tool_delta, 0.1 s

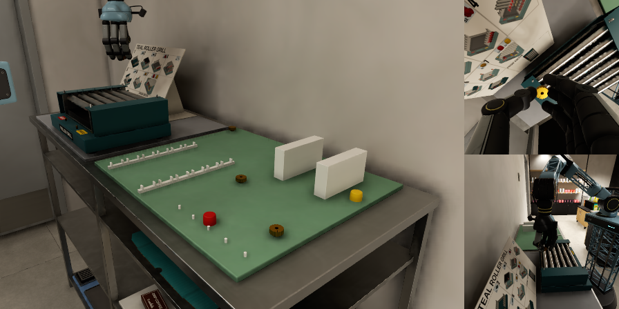R -403 117 1355, 1 100 -1, -6 -1 -100, 19, tips 0 -21 175, 30 11 176, 0 21 179, -30 12 176. Base. Camera 384, 0 36 93, 100 0 0

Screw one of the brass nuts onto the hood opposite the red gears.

R472479543501500491485t500507498i500500500m500488495r500501500 B500500500
